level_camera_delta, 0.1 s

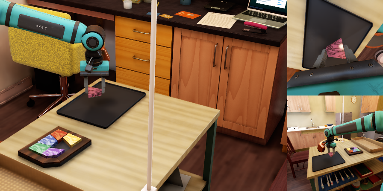R -182 835 1632, -2 100 2, -100 -2 -8, 54. Camera 1741, 1 46 89, 100 -2 0

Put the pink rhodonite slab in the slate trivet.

R481500431499514501497
